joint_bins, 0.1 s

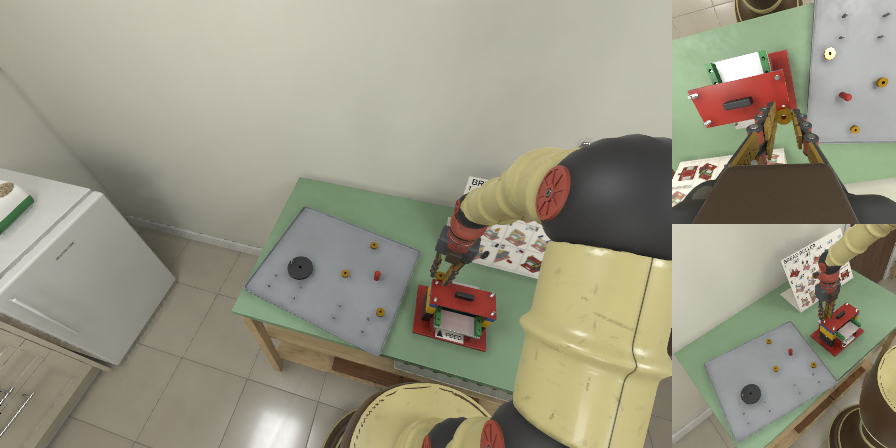R joints 18 0 40 105 0 35 -169, 460 -139 195, 0 0 -100, 48 88 0, 25. Torso joints 349. Base. Camera 52 185 974, 62 -4 -79, -6 -100 0

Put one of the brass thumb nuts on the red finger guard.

128 128 129 129 129 125 127 3 128 128 128 128
